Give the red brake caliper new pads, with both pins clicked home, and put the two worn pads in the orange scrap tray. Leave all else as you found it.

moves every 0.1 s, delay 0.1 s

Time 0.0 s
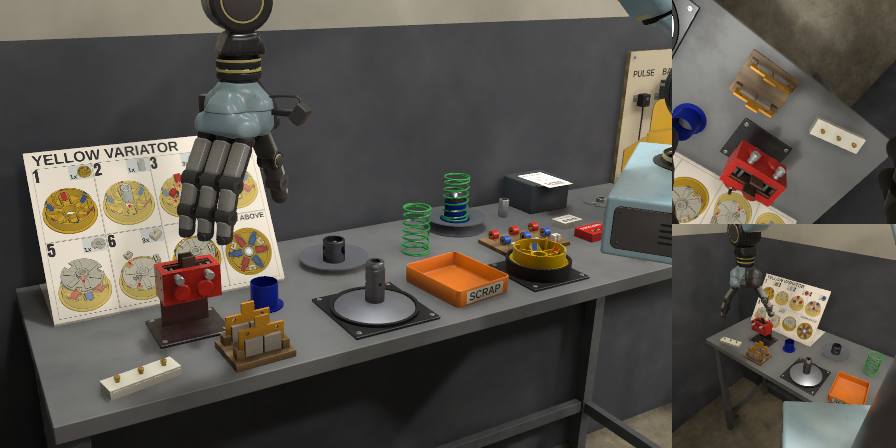C519 R467578493500600500454500411152t500408676i530590678m500590678r470590678e559444521

hold
Ri500503499r500503499
Ri500513494r500513494
Ri500520490r500520490
Ri500528482r500528482
Ri500522485r500522485
Ri500515489r500515489
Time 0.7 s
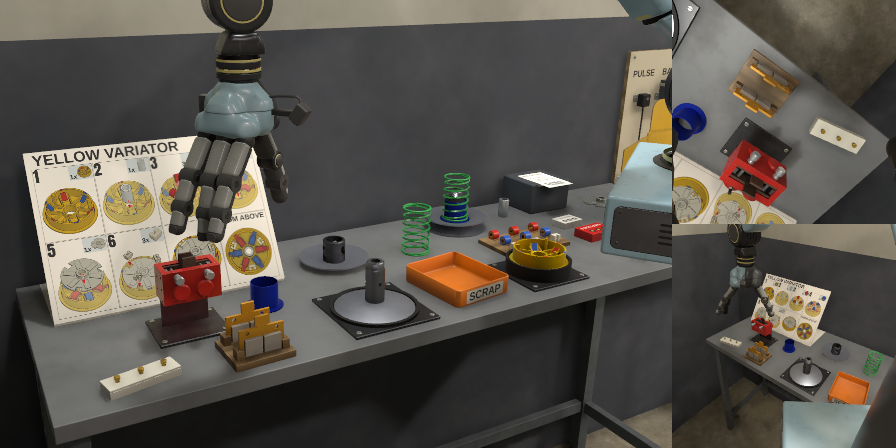C519 R467578493500600500454500411152t500407676i530613666m500590678r470613666e559444521

Ri500508494r500508494
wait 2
R500501500500501500500t500504500m500497500
R501502499500503500500t500507500m500493500
R502505498500507500500t500510500m500490500
R503508497500512500500t500511500m500489500
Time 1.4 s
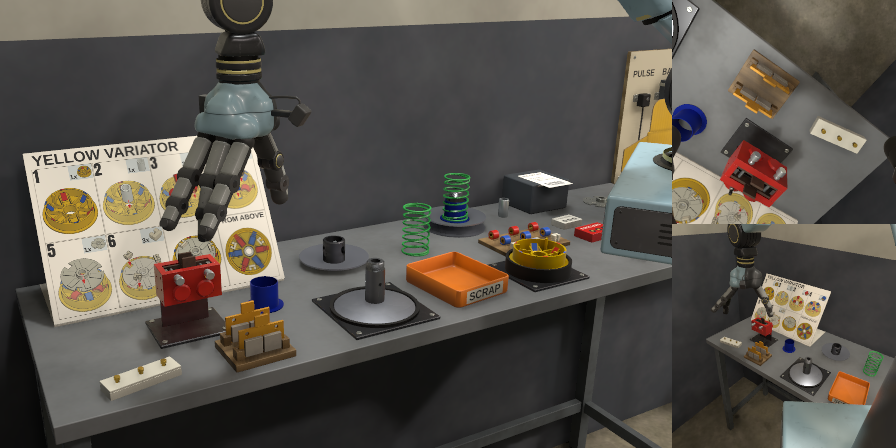C519 R467578493500600500453500412152t500411676i530624658m500587679r470624658e559444520

R503511497500516500500t500510499m500489499
R502512497500518500500t500508499m500489499
R501513498500518500500t500507499m500490499
R501513499500518501500t500506500m500490500
R500513499500518501500t500507500m500489500
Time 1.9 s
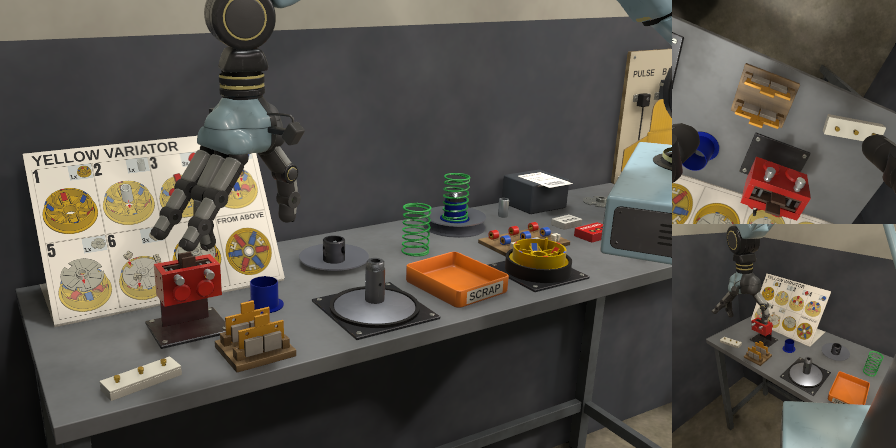C519 R468583491501600500433500426124t500424676i530624658m500571678r470624658e557445517

R499513500500519500500t500507500m500488500
R497517502498516502500t500508500m500488500
R494523505497512506500t500509500m500488500
R489530511495507510500t500509500m500488498
R482536517493503514500t500509500m500488492
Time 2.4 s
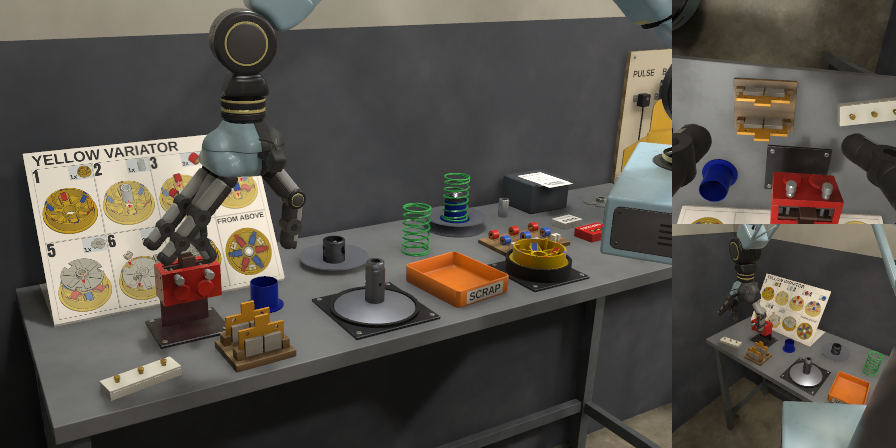C519 R467592492497600498413497451096t500434676i530624658m500553678r470624658e554447514

R477538523492501515500t500509500m500488488
R476535524492500515500t500510500m500489485
R481527519494500512500t500510500m500490489
R486519513496500508500t500510497m500490494
R492509506498499505500t500510492m500490498
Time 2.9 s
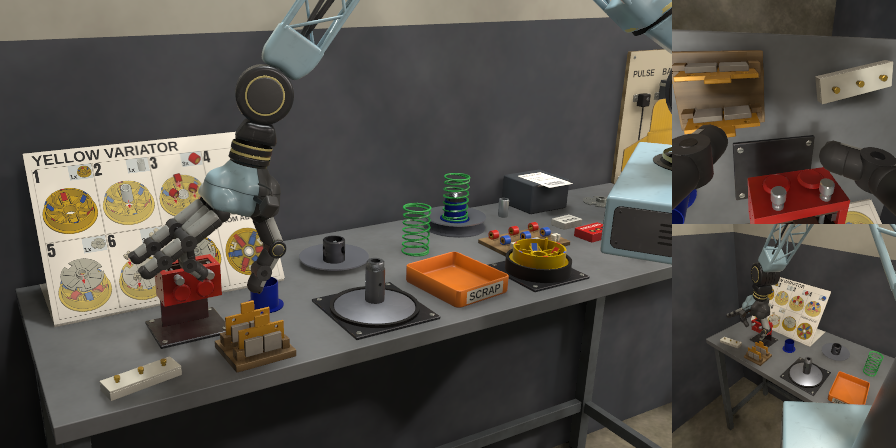C519 R457609501475596487415472456064t500447676i530624658m500534662r470624658e548455527

R497503503t500511487m500494500
Rt500511484m500495500
Rt500510488m500497500
Rt500509494
Rt500507498
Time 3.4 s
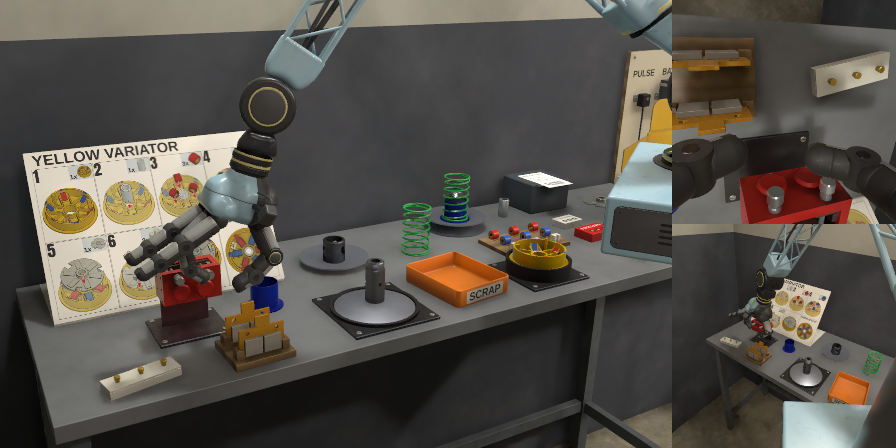C519 R454611502471595485417468455037t500464660i530624658m500524660r470624658e546457531

Rt500506500
Rt500505501
Rt500503500m500497499
Rt500507497i500498501m500489495r500498501
Rt500502500i500501499m500499500r500501499
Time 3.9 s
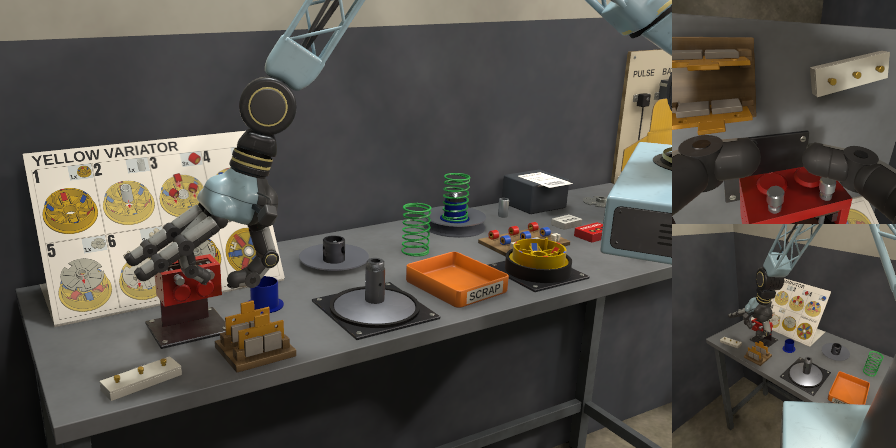C519 R454611503471595485417468455027t500472658i530624658m500523660r470624658e546457531

Rt500503499i500501499m500496499r500501499
Rt500500502i500505496m500506503r500505496
R500501501t500500501
R498503507501501501500
R495505513i500501499r500501499
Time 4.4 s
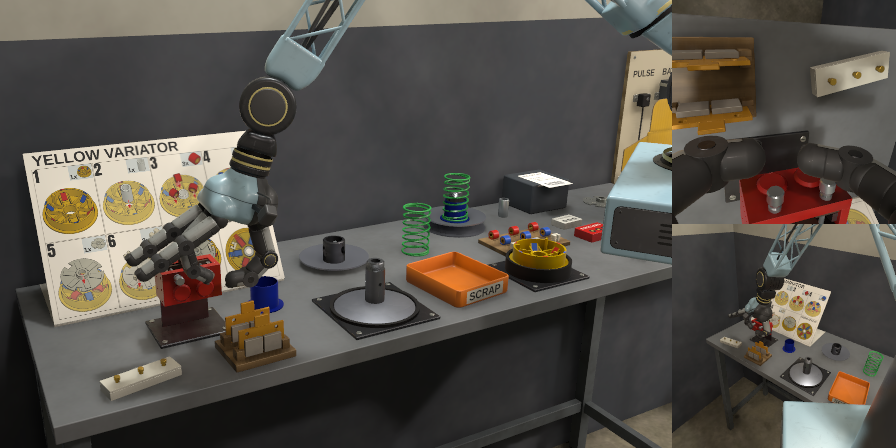C519 R454611503471595485417468455021t500475658i530623659m500519659r470623659e546457531

R493505517502501501500m500501500
R492504519502501501500
R492502517
R493501515
R496500509
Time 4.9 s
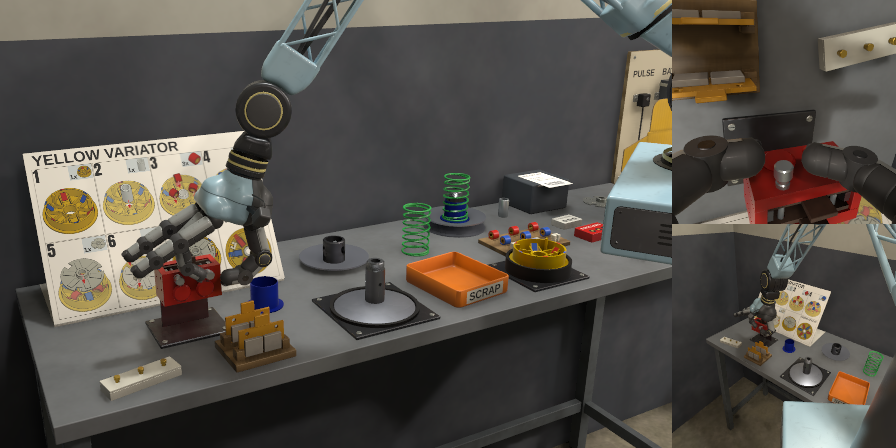C519 R451614510470594488416467456024t500475658i530625657m500523660r470625657e545459532

hold
hold
Rt500503500m500498500
Rt500505500m500495500
Rt500505500m500495500
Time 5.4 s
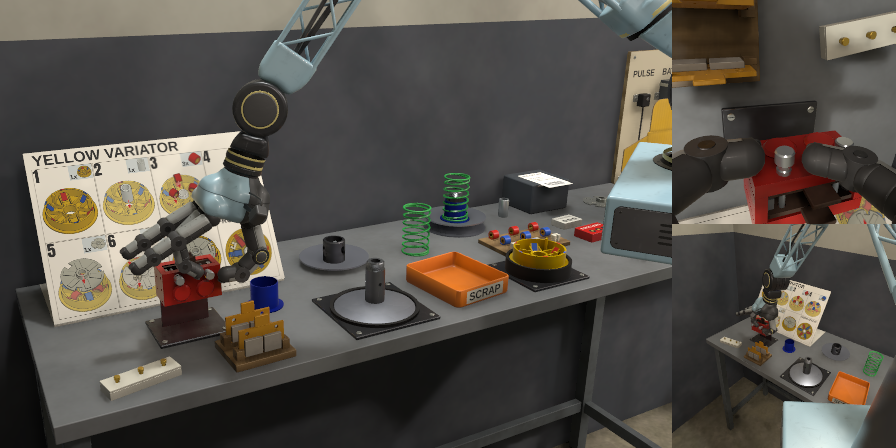C519 R450614512469594488416467456024t500475658i530625657m500523660r470625657e545460534

Rt500504500m500495500
Rt500503500m500495500
Rt500503500m500495500
Rt500503500m500500499
Rt500504500
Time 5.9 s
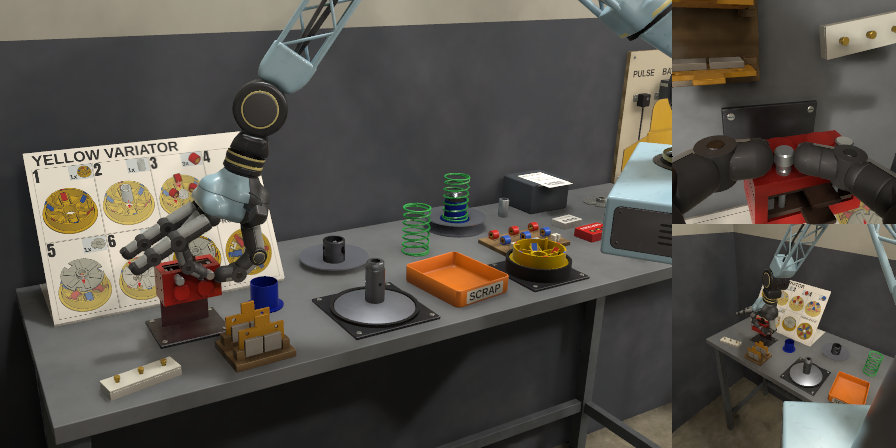C519 R450614512469594488416467456012t500481658i530625657m500516661r470625657e545460534

Rt500500499m500498499
Rt500509494i500497503m500482490r500497503
Rt500517488i500493506m500468479r500493506
Rt500522484i500493506m500463471r500493506
Ri500492506m500466474r500492506
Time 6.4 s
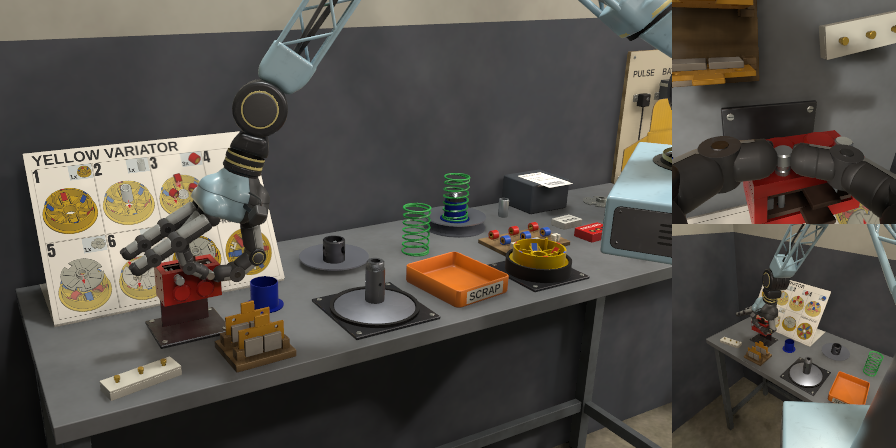C519 R450614512469594488416467456006t500484657i530622659m500513658r470622659e545460534

Rt500522485i500492506m500465473r500492506
Rt500522486i500492506r500492506
Ri500492505r500492505
Ri500492505r500492505
Rt500521485i500493504m500464472r500493504
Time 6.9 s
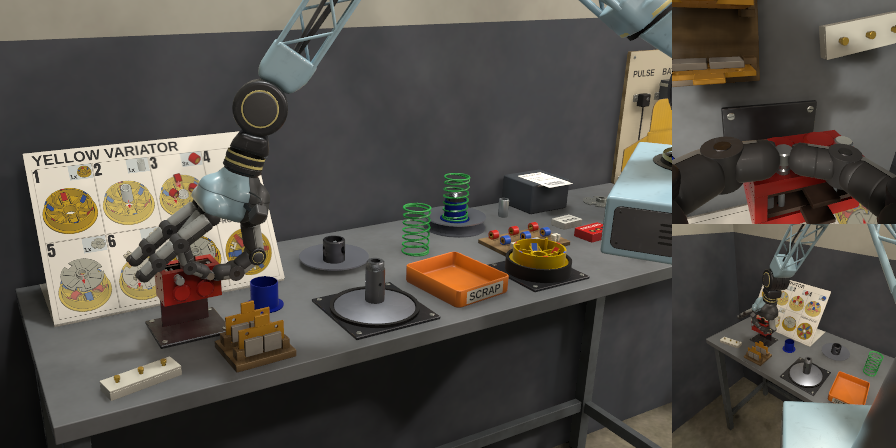C519 R450613512469594488416467456005t500485657i530610668m500513659r470610668e545460534

R502501497i500492504r500492504
R504501493
R507501487i500494503r500494503
R510501481i500494503r500494503
R513501475
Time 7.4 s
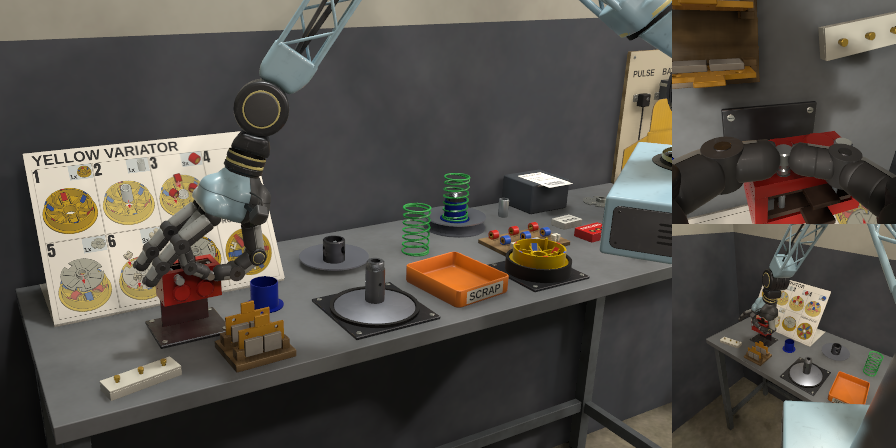C519 R450613511469594488416467456005t500485657i530600674m500513659r470600674e545459533

R516501470
R514502467
R507502475500499500500
R493506482501495498500
R477511485501491497500
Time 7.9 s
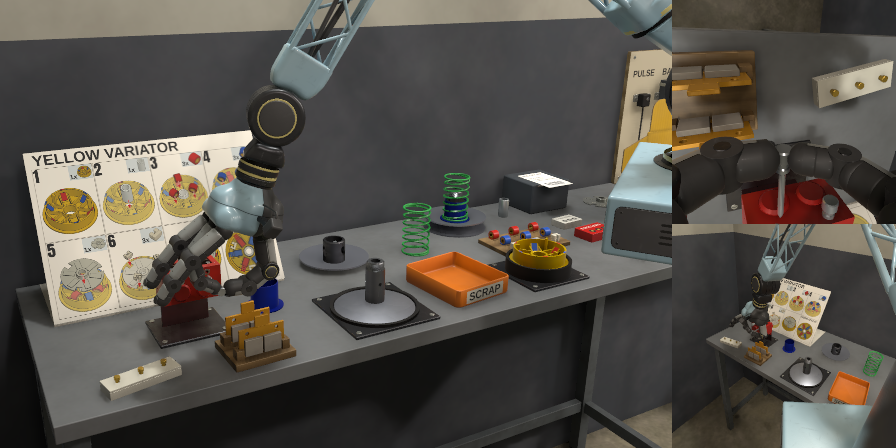C519 R456614498469594488417467455005t500485657i530596676m500513660r470596676e546457523

R462517483502487497500
R455521482502484496500
R452521481502483496500
R451521482502483496500
R452521481503484497500
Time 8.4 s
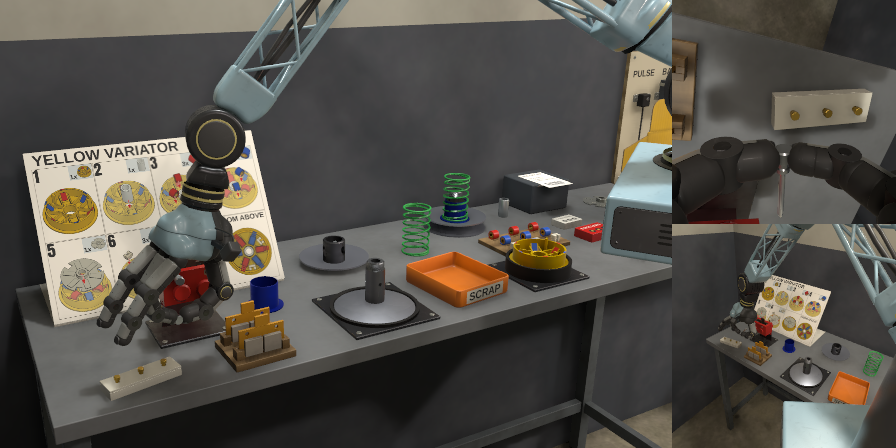C519 R439622489479597485427475436005t500485657i530595676m500513660r470595676e532474524

R453521481502484497500
R456519482502485498500
R460517485502486498500
R465515486502488499500
R474515488501491499500
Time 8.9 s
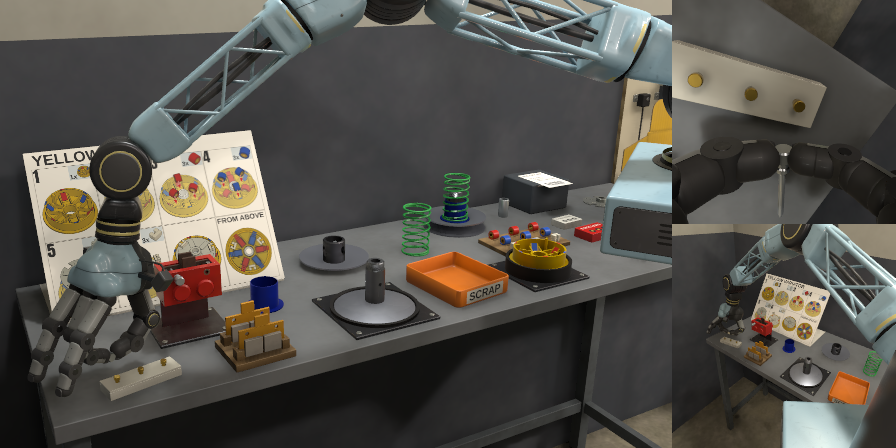C519 R416632481490598485446482418005t500485657i530595676m500513660r470595676e518504520

R483515494501494500500
R491513497
R497510499t500516490m500473481
Rt500505498m500491496
R500502500500500500500t500499500m500499500
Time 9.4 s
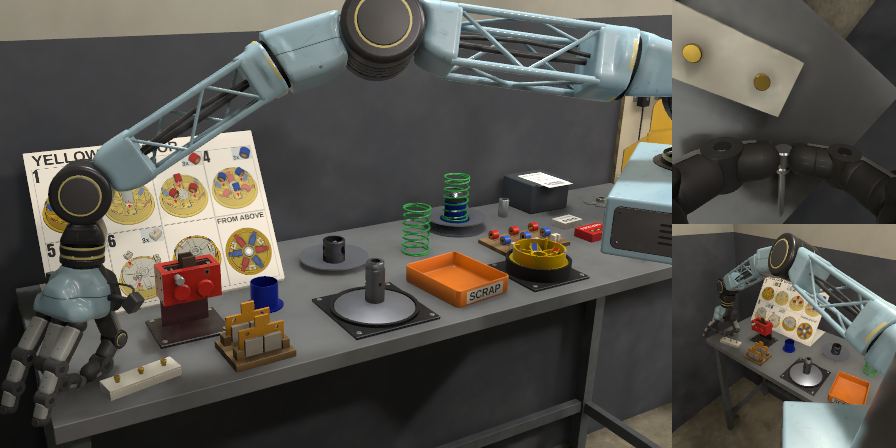C519 R408640477493599486454484413005t500485657i530595676m500513660r470595676e514521514

R500501500m500501500
hold
Rt500499500m500501500
Rt500496500m500503500
Rt500492500i500511494m500507499r500511494
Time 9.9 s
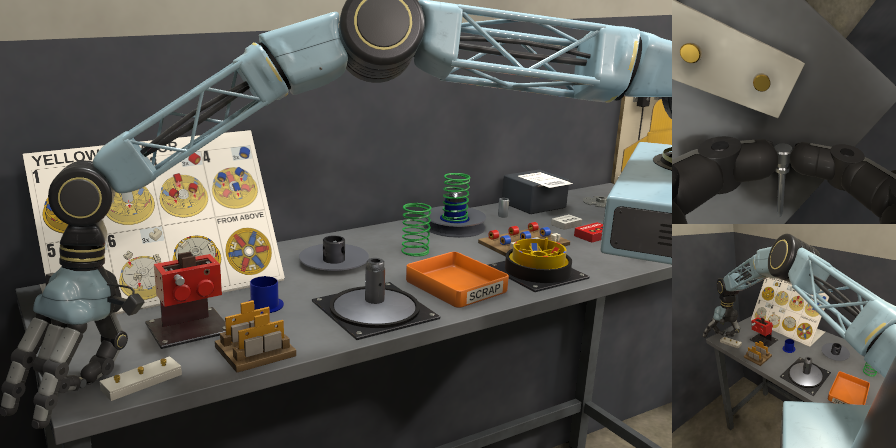C519 R408640477493599486454484413008t500483657i530595676m500514660r470595676e514521514

Rt500489501i500517491m500510499r500517491
Rt500489502i500520488m500507500r500520488
Rt500490502i500516489m500503501r500516489
Ri500512491r500512491
Rt500494502i500509492m500499500r500509492
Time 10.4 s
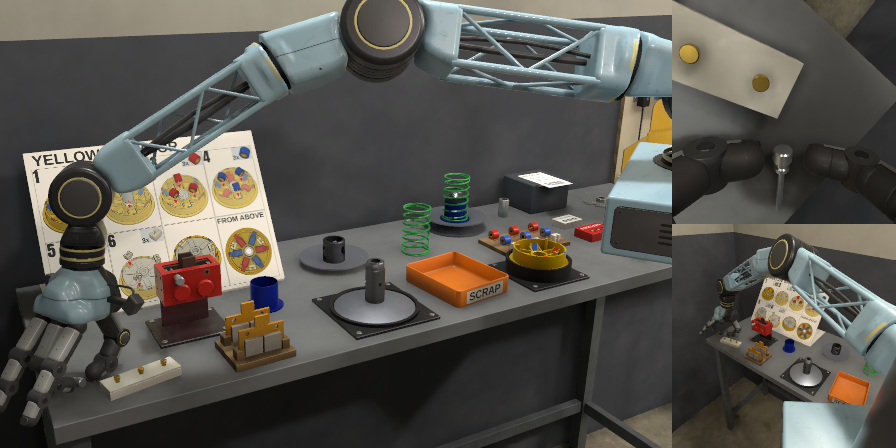C519 R408640477493599486454484413026t500474656i530615665m500523660r470615665e514521514

Rt500496503i500506495r500506495
Rt500497503
Rt500498503i500505496r500505496
Rt500499503i500504496r500504496
Ri500502498r500502498
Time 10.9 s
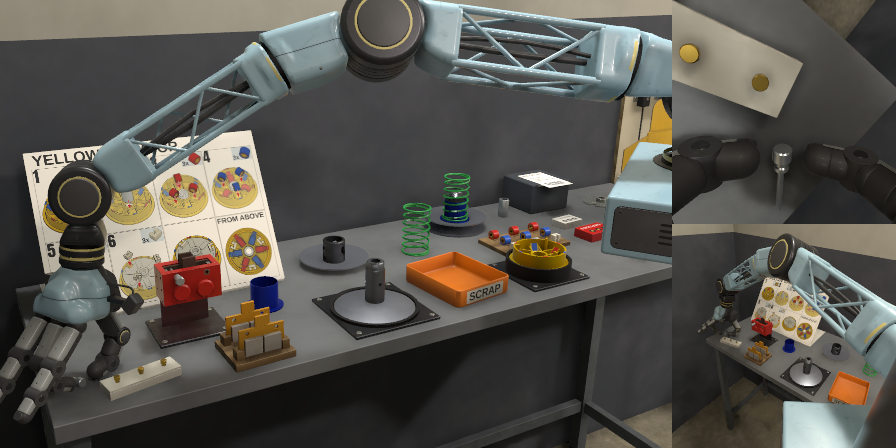C519 R408639477493599486454484413028t500472657i530622659m500523660r470623659e514521514

R501499501t500500503
R501493501
R505483503500503500500t500500502
R513473507501506499500t500502500
R523471512502511499500t500503498
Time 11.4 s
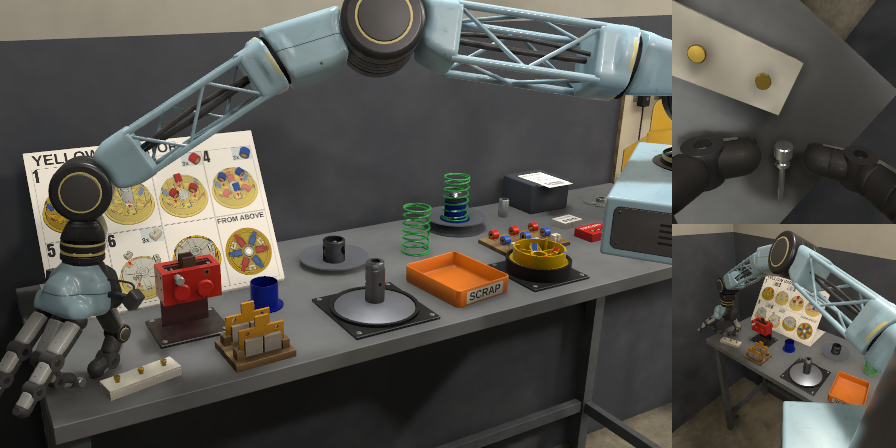C519 R409637477493599486453484413028t500472660i530625657m500523660r470625657e514517514

R533475517503515498500
R539479519504518497500
R540480520505519496500
R540481520505519496500
R540481520504518496500
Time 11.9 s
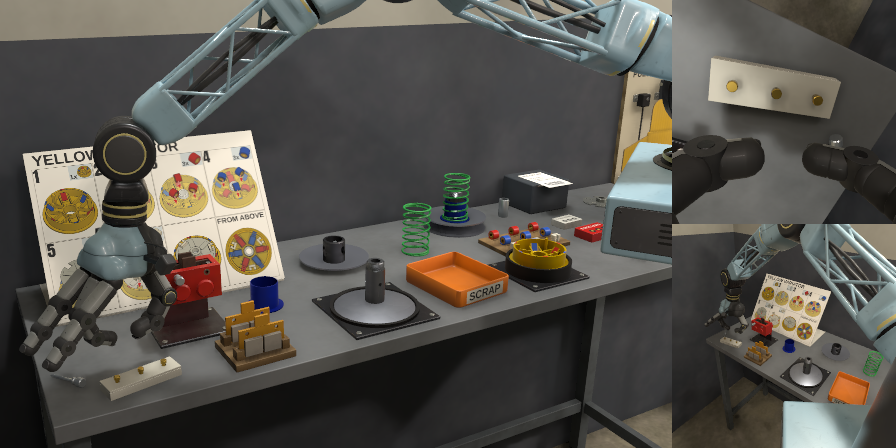C519 R423626485493599493434489426025t500475658i530625657m500523660r470625657e522492516

R538481520504518496500
R535482520504518496500
R524485520504514497500
R510489521503507498500
R499493522501503498500
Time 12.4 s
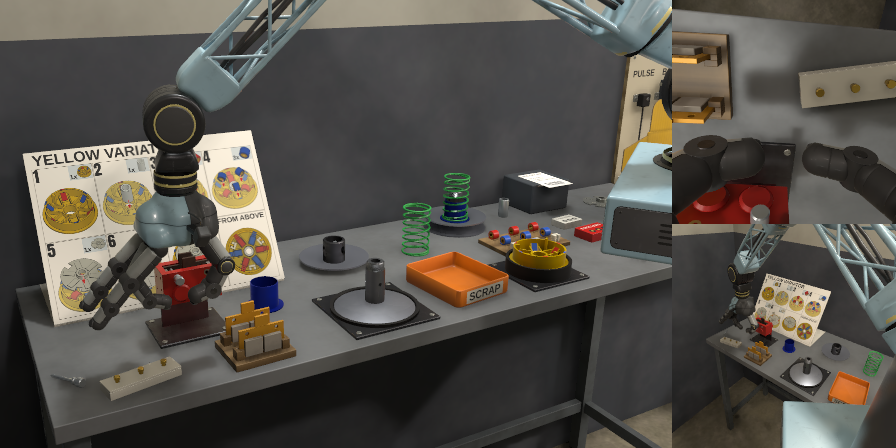C519 R442616496497600502413498451025t500475658i530625657m500523660r470625657e532473514

R492496521
R492498518
R493499514
R495500509
R498501504
